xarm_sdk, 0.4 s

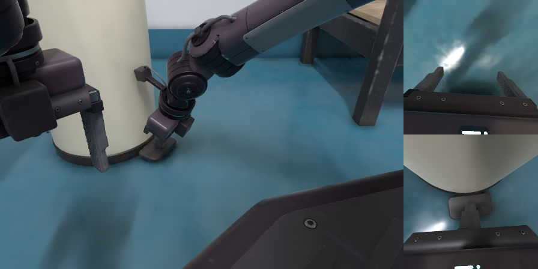R 637 -271 30, 47 -2 -88, 27 -95 16, 0. L 443 18 204, 0 0 -100, 0 -100 0, 110. Camera 174 70 402, 59 -61 -53, -72 -70 0
right.set_servo_cartesian([637.5, -270.6, 29.9, 169.7, -26.1, 20.2])
right.set_gripper_position(0)
left.set_servo_cartesian([442.5, 18.0, 203.7, -179.9, 0.0, 0.0])
left.set_gripper_position(850)

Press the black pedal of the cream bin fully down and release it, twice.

right.set_servo_cartesian([636.9, -270.6, 50.4, 169.7, -26.1, 20.1])
left.set_servo_cartesian([442.7, 18.2, 203.3, -179.9, 0.2, 0.0])
